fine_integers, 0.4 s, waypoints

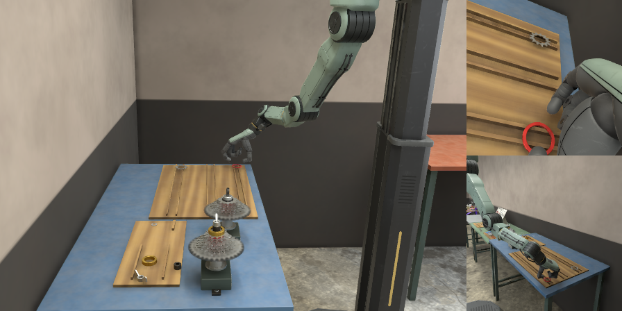R 464 -471 38, 2 23 -97, 99 -10 0, 31, tips 21 21 131, 22 91 132, 8 53 90, -13 48 79. Base. Camera 298 1452 678, 9 -95 -30, -99 -10 2
46446,-47064,3799,-22099,-19947,-2540,3122,2130,2149,13070,2156,9098,13220,778,5264,8972,-1316,4840,7941,0,0,0

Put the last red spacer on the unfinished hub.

46371,-47080,1496,-22117,-19955,-2521,3103,2128,2122,13111,2159,9104,13216,826,5223,9028,-1316,4821,7893,2,0,0
